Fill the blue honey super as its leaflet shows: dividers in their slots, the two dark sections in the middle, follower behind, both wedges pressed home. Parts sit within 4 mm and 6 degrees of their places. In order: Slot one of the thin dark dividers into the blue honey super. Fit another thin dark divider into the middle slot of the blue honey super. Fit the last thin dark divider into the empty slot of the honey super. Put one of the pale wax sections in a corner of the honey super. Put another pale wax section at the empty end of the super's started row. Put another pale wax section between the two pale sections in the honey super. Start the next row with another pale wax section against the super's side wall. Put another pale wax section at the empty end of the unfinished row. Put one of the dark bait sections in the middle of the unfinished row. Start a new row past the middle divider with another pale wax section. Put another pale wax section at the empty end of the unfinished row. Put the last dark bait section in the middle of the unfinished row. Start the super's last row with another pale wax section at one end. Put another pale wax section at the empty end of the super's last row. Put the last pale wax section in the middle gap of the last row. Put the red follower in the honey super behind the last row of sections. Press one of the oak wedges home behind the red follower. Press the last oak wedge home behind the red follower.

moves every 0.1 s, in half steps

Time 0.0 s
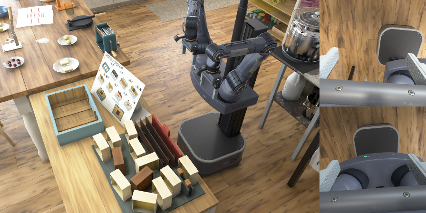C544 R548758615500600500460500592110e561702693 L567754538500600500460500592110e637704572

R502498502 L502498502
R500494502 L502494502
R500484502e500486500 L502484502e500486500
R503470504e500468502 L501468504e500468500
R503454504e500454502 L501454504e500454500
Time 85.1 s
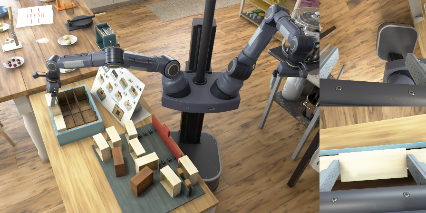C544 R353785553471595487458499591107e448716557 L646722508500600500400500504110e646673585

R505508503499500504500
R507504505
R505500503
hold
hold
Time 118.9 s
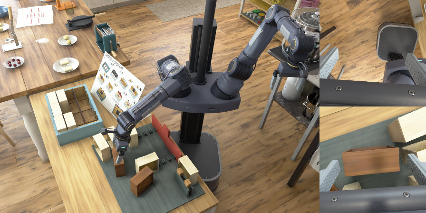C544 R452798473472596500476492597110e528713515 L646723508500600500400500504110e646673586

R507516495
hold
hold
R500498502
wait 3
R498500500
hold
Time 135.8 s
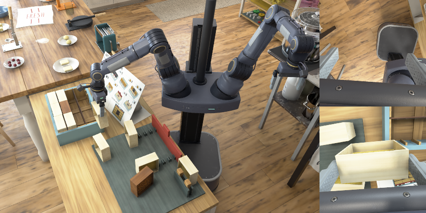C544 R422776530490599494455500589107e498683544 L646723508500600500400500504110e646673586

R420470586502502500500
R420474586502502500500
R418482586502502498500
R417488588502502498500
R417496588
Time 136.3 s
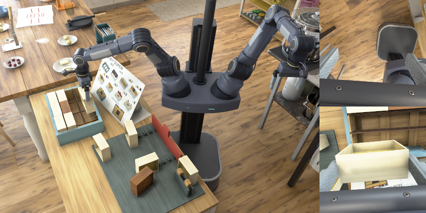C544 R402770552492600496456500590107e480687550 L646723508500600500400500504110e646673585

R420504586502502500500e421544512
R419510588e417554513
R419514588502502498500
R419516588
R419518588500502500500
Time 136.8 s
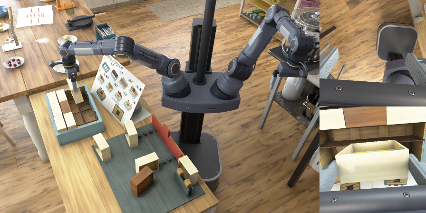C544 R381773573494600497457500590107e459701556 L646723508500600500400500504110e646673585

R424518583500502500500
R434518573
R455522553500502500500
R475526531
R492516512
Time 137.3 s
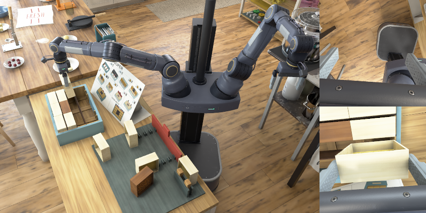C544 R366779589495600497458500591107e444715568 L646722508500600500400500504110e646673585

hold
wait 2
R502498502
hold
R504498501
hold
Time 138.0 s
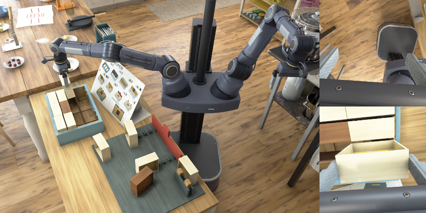C544 R366780589495600497458500591107e444715568 L646722508500600500400500504110e646673585

R504496501
hold
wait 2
R502502500
R502506500
R502510502
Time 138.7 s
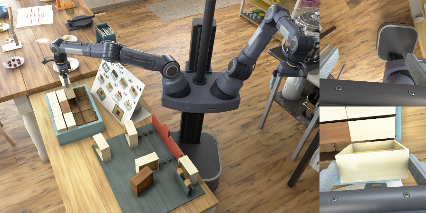C544 R366781589495600498458500591107e444715567 L646722508500600500400500504110e646673585

R502510502
R502510502
R502510502
R502508502
R502510502
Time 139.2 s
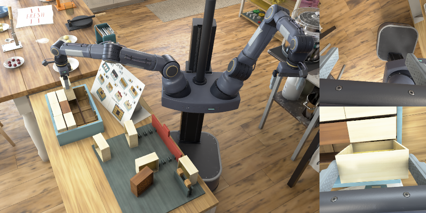C544 R366784589495600497458500591107e444716567 L646722508500600500400500504110e646673585

R502510502
R502510500
R500508500
R500508500
R503508504500500502500
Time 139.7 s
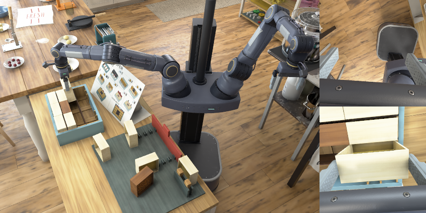C544 R366787589495600498458500591107e443717567 L646722508500600500400500504110e646673585

R505508503499500504500e504500489
hold
hold
hold
hold
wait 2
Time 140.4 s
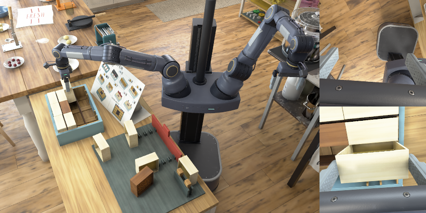C544 R367788589493600497458500591107e444717565 L646722508500600500400500504110e646673585

R505512505499500504500
R508528509496500509500
R510544508496500509500
R507550507497500507500
R507560503499500504500
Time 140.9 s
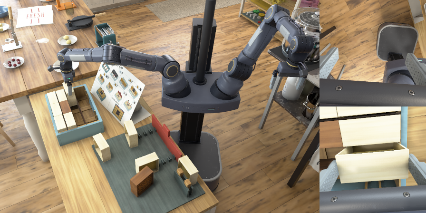C544 R368798590487599495458500591107e444717564 L646722508500600500400500504110e646673585

R503560504
R502552502
R502538502500500500510
R502518502
hold
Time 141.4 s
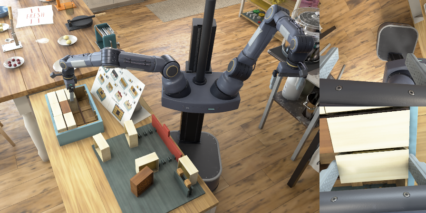C544 R368808590487599494458500591107e442722564 L646722508500600500400500504110e646673585

hold
hold
hold
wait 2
R502464502
R508434497e515468493
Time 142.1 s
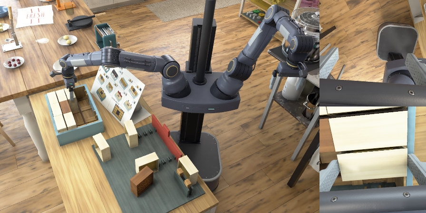C544 R368804591487599495458499591110e443721564 L646722508500600500400500504110e646673585

R533430480e534448473
R565456456502502498500
R588478439504502497500
R596492436504502497500
R600500433503502495500
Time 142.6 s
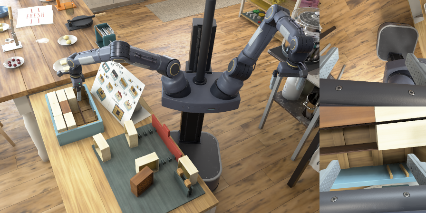C544 R386796577488599496460498591110e456705554 L646723508500600500400500504110e646673585

R601500431503502495500e575450456
R600500433503502495500e576458460
R601500431503502495500
R600500433503504495500
R601500431503502495500
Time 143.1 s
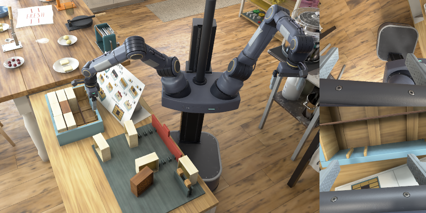C544 R408797561491600499462497592110e476693545 L646722508500600500400500504110e646673585

R600500433504502497500e582476469
R598502433504502497500
R598502433503502495500
R600500433503502495500
R600500433503502495500e589496474
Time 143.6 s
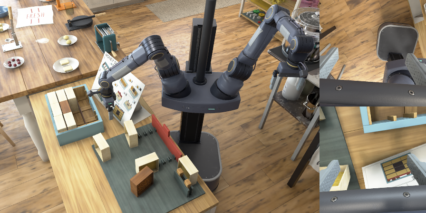C544 R436797542494600503463495593110e497688538 L646723508500600500400500504110e646673585

R600500433503502495500e591502473
R600500433503502495500e591506477
R598500433504502497500
R592502436504502497500
R581504444501502496500
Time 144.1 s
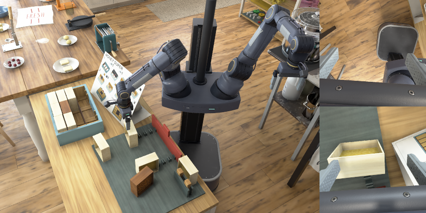C544 R460798524496600506465493593110e520690533 L646723508500600500400500504110e646673586

R556512461
R531520480
R513516494
hold
R498500502500500500500
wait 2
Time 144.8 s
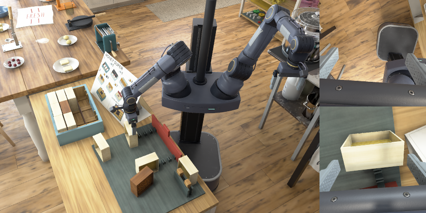C544 R466801520497600506466493594110e525692531 L646723508500600500400500504110e646673586

R500506500
R498514500
R498518500
R498518502
R499512506
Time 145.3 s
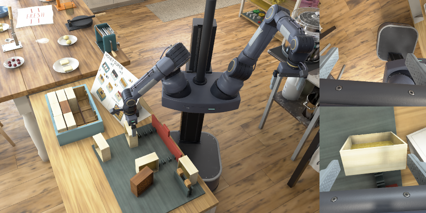C544 R466804520497600506466493594110e524693529 L646723508500600500400500504110e646673586

R498506509
R497506507493500495500e482496503
R499512504487500494500
R500514502489500496500
R500514502
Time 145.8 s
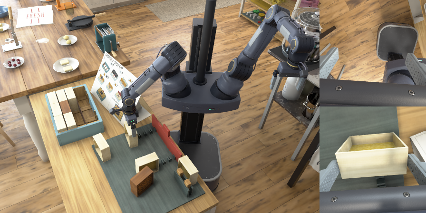C544 R466807521500600500465500594110e519692530 L646723508500600500400500504110e646673586

hold
hold
hold
R500498502500502500488
hold
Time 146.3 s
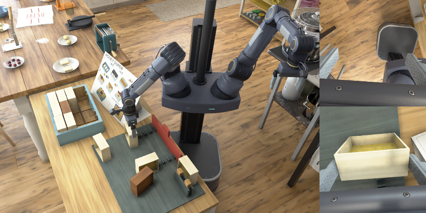C544 R466808521500600500466500594110e518692530 L646723508500600500400500504110e646673586

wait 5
R498500502
R496500503
hold
hold
hold
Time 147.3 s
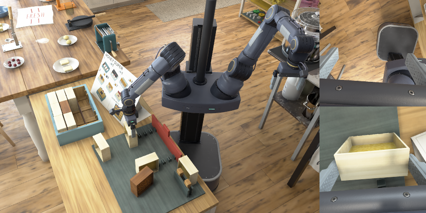C544 R465808521500600500466500594107e518692530 L646723508500600500400500504110e646673586

R493468505
R484438513500498500500
R459426532500498498500
R434434551502498498500
R413438561502498498500e447480524
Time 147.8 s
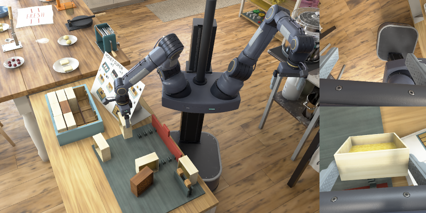C544 R456794528501600501465500594107e516686537 L646723508500600500400500504110e646673586

R412442561502496498500e445484522
R413446559502496498500e441490521
R408448555502498498500e437496520
R401452547502498498500e429508511
R395460536501496496500e421520502
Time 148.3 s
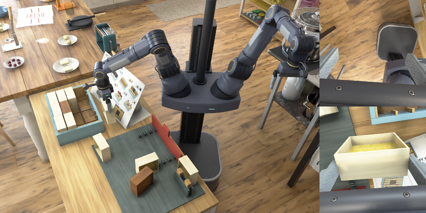C544 R432780541504600502462500593107e500684542 L646723508500600500400500504110e646673586

R390472522e413534493
R384480511502496498500e408546488
R384490501502496498500e406558485
R383496495e402570487
R393500491500498498500
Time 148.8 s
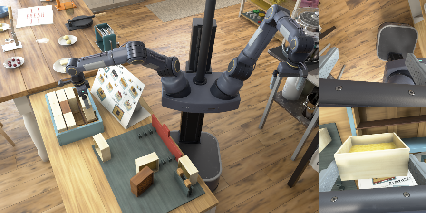C544 R402777543507600504459500591107e476697540 L646723508500600500400500504110e646673585

R405502491500498498500
R433510492500498500500
R462520495
R487516498
hold
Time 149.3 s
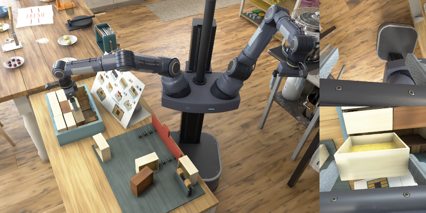C544 R390780541508600504458500591107e462709541 L646722508500600500400500504110e646673586

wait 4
R502496502
hold
hold
R502498502
hold
hold
R502500502
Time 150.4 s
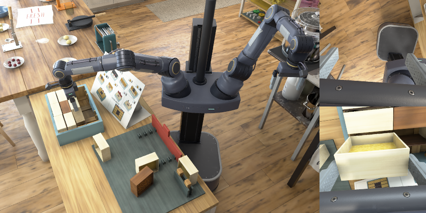C544 R390780541508600504458500591107e463709541 L646723508500600500400500504110e646673586

R502504502
R502508502
R502510502
R502512502
R502510502
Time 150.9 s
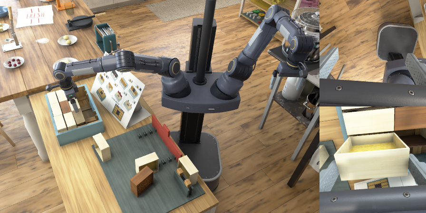C544 R390783541508600504458500591107e462710541 L646723508500600500400500504110e646673586

R500510502
R500508502
R500510502
R502510502
R500510502
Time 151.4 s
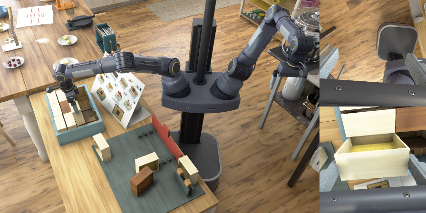C544 R390786541508600504458500591107e462711540 L646722508500600500400500504110e646673586

R500508500
R500508502498500502500
R503508504
R505504503498500502500
hold
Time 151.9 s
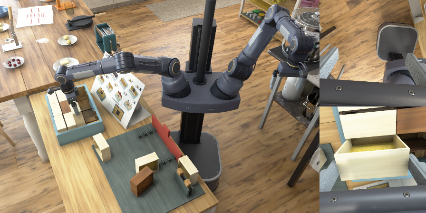C544 R390788541507600503458500591107e462711540 L646722508500600500400500504110e646673586

R502498502
hold
hold
R505510503499500504500
R509526502498500509500e516496487
R511540502496500509500e515500483
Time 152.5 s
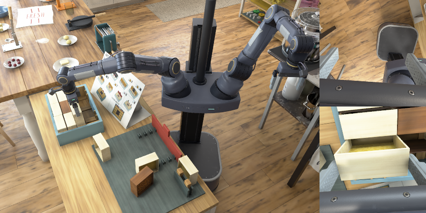C544 R391791541504600502458499591107e464710539 L646722508500600500400500504110e646673586

R511550502496500509500
R507558503
R504560501
R502554502
R502542502498500500510
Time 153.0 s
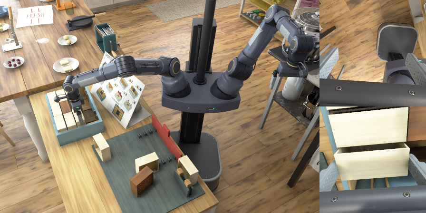C544 R392805541500600501458499591107e463714536 L646723508500600500400500504110e646673586

R500522500
hold
hold
R502498502
hold
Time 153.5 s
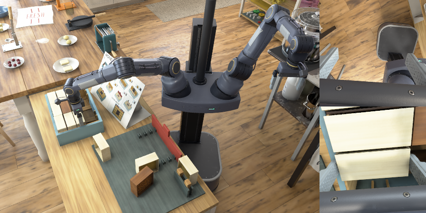C544 R392809541500600500458500591110e462716536 L646723508500600500400500504110e646673586

hold
hold
hold
R500464502
R506434497e521470502
R528430475502510500500
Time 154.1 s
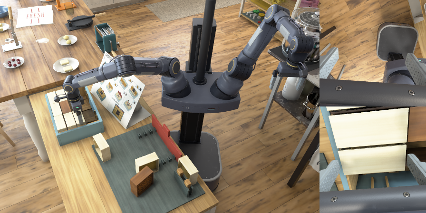C544 R392802541499600500458500591110e464712536 L646722508500600500400500504110e646673586

R557456447502520500500
R574480425502528500500
R585492417502530500500
R586500415502532500500e575494456
R584498415502532500500e576500458
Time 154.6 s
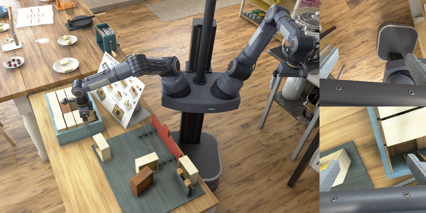C544 R409797523500600502480498598110e481707528 L646723508500600500400500504110e646673586

R584500415502532500500e572504462
R583500418502530498500e570506469
R583500418500530498500e570510471
R586500413502532500500
R583500418502532500500
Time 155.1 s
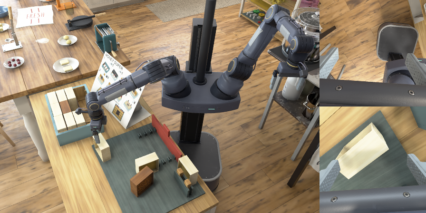C544 R430797501501600503508497600110e499709519 L646723508500600500400500504110e646673586

R584500415502530500500
R584500415500532500500
R582500416500532500500
R582500416502532498500e550530483
R583500418502530498500e545534482
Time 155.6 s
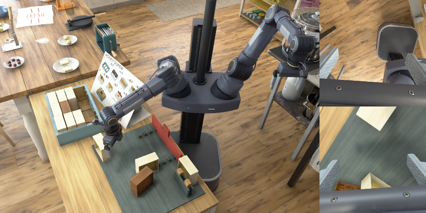C544 R451797478502600505536495593110e514714514 L646723508500600500400500504110e646673586

R583500418500530500500e540532485
R586500415500532500500e534534486
R586502415502532498500e524540485
R582500416502532500500e516542485
R577500419500530500500e505542485
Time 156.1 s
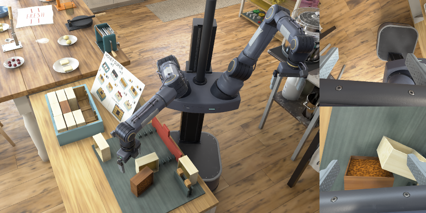C544 R472797456504600506560493580110e522723510 L646723508500600500400500504110e646673586

R571502430500526500500
R546512453500518498500
R526520475500510498500
R507516493
R502504500498502500500
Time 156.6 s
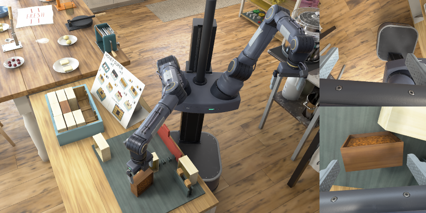C544 R483801445505600506570492571110e521731508 L646723508500600500400500504110e646673586

hold
R500498502
hold
R498506502
R499514504
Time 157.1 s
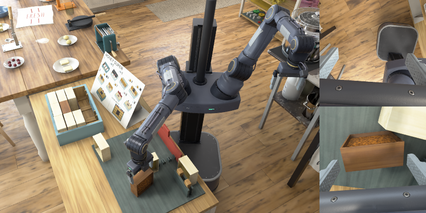C544 R483802445505600505571493570110e521730508 L646723508500600500400500504110e646673586

R499520504
R501518504
R501512506
R503504506
R505504505495500505500
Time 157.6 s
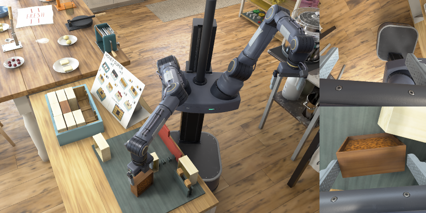C544 R484805445504600505571493570110e522732507 L646723508500600500400500504110e646673586

R503508504490500510500
R501506504491500508500
R498502502
hold
R498498502500500500488
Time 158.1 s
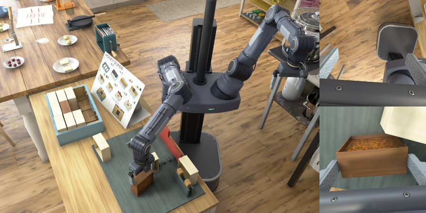C544 R484806445500600500571500571110e527730508 L646723508500600500400500504110e646673586

hold
hold
hold
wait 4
R496500503
hold
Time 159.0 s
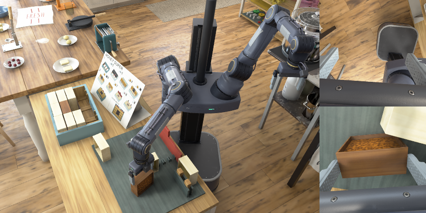C544 R484806446500600500571500571107e527730508 L646723508500600500400500504110e646673586

hold
hold
R500468502
R498434502e501476508
R500400500
R498390502
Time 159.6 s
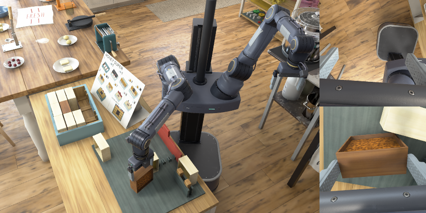C544 R484795446500600500571500571107e527725510 L646723508500600500400500504110e646673586

R500384502
R497386507
R484394521500496500500e483458517
R464414539500488498500e485460519
R444448561500482498500
